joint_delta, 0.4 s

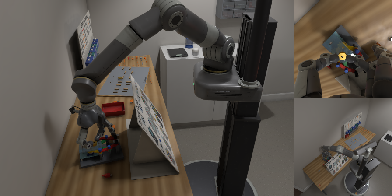R joints -51 53 -25 83 13 57 113, 581 376 940, 1 3 -100, -36 -93 -3, 17, tips 0 -23 158, 30 94 176, 0 18 160, -30 95 176. Torso joints 850. Base. Camera 222 1142 1611, 14 -86 -50, -99 -14 -4

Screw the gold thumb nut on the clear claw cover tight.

R506500508499493498476504t500497500i500501500m500503500r500500500 B500500500
